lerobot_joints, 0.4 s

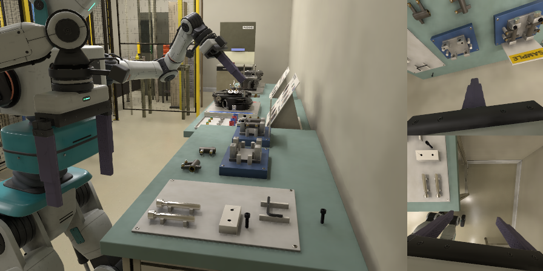R joints 108 65 -89 105 -78 105 -139, 421 -340 1029, 0 0 -100, 0 -100 0, 128. L joints 68 73 -32 117 73 -90 35, 516 380 1134, 71 0 -71, 0 100 0, 0. Torso joints 336. Base. Camera 823 -803 1282, -34 90 -28, 94 35 0
{"right_j1.pos": 107.9, "right_j2.pos": 65.5, "right_j3.pos": -88.7, "right_j4.pos": 104.8, "right_j5.pos": -78.0, "right_j6.pos": 104.9, "right_j7.pos": -139.1, "right_grip.pos": 100, "left_j1.pos": 67.9, "left_j2.pos": 73.2, "left_j3.pos": -31.5, "left_j4.pos": 117.1, "left_j5.pos": 72.8, "left_j6.pos": -90.4, "left_j7.pos": 35.0, "left_grip.pos": 0, "t1.pos": 336.1, "forward.pos": 0.0, "left.pos": 0.0, "turn_left.pos": 0.0}

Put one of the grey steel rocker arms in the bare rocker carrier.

{"right_j1.pos": 107.9, "right_j2.pos": 65.5, "right_j3.pos": -88.8, "right_j4.pos": 104.8, "right_j5.pos": -78.1, "right_j6.pos": 104.9, "right_j7.pos": -139.1, "right_grip.pos": 100, "left_j1.pos": 67.8, "left_j2.pos": 70.5, "left_j3.pos": -33.5, "left_j4.pos": 121.4, "left_j5.pos": 74.5, "left_j6.pos": -96.8, "left_j7.pos": 41.7, "left_grip.pos": 13, "t1.pos": 336.1, "forward.pos": 0.0, "left.pos": 0.0, "turn_left.pos": 0.0}
